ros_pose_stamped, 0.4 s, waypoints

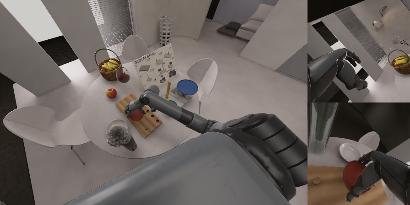R 468 -56 829, 2 5 -100, 26 96 6, 96, tips 17 -14 122, 29 102 125, 6 102 124, -17 95 121. L 614 362 1238, 61 -9 -79, -77 19 -61, 60, tips 17 -9 124, 27 -85 125, 6 -85 125, -16 -85 121. Base. Head -24 55. Camera 116 -29 1449, 52 -23 -82, -41 -91 0
right_pose: {position: {x: 0.4677, y: -0.0558, z: 0.8290}, orientation: {x: 0.131, y: 0.991, z: 0.028, w: 0.008}}
right_gripper: {position: 0.0960}
right_thumb: {thumb_x: 0.0169, thumb_y: -0.0137, thumb_z: 0.1215}
right_index: {index_x: 0.0286, index_y: 0.1018, index_z: 0.1247}
right_middle: {middle_x: 0.0056, middle_y: 0.1024, middle_z: 0.1242}
right_ring: {ring_x: -0.0169, ring_y: 0.0952, ring_z: 0.1205}
left_pose: {position: {x: 0.6140, y: 0.3615, z: 1.2376}, orientation: {x: -0.591, y: 0.739, z: -0.236, w: 0.220}}
left_gripper: {position: 0.0598}
left_thumb: {thumb_x: 0.0172, thumb_y: -0.0087, thumb_z: 0.1238}
left_index: {index_x: 0.0271, index_y: -0.0852, index_z: 0.1248}
left_middle: {middle_x: 0.0056, middle_y: -0.0848, middle_z: 0.1246}
left_ring: {ring_x: -0.0160, ring_y: -0.0852, ring_z: 0.1210}
base: {forward: 0.0000, left: 0.0000, turn_left: 0.000}
head: {pan: -0.424, tilt: 0.967}

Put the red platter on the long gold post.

right_pose: {position: {x: 0.4788, y: -0.0837, z: 0.8480}, orientation: {x: 0.150, y: 0.988, z: 0.028, w: 0.009}}
right_gripper: {position: 0.0843}
right_thumb: {thumb_x: 0.0166, thumb_y: 0.0012, thumb_z: 0.1250}
right_index: {index_x: 0.0286, index_y: 0.0946, index_z: 0.1265}
right_middle: {middle_x: 0.0056, middle_y: 0.0947, middle_z: 0.1246}
right_ring: {ring_x: -0.0173, ring_y: 0.0939, ring_z: 0.1207}
left_pose: {position: {x: 0.6139, y: 0.3615, z: 1.2377}, orientation: {x: -0.591, y: 0.739, z: -0.236, w: 0.220}}
left_gripper: {position: 0.0602}
left_thumb: {thumb_x: 0.0173, thumb_y: -0.0087, thumb_z: 0.1238}
left_index: {index_x: 0.0270, index_y: -0.0854, index_z: 0.1248}
left_middle: {middle_x: 0.0056, middle_y: -0.0852, middle_z: 0.1245}
left_ring: {ring_x: -0.0165, ring_y: -0.0857, ring_z: 0.1210}
